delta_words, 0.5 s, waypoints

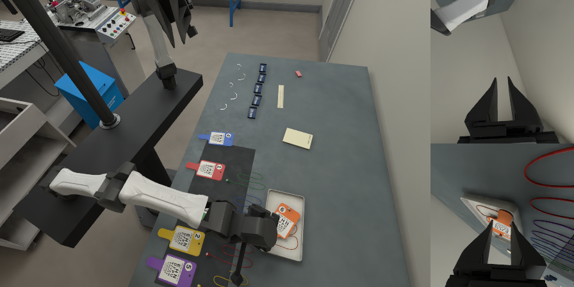R 121 690 135, 66 71 25, -69 44 58, 32. L -89 224 417, 13 18 -97, 96 -26 8, 19. Camera 1517, -5 81 58, 100 6 0

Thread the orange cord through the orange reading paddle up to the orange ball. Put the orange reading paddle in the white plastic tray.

R right 1 up 35 tipnear 1 tipright 2 open 1 L right 0 close 1
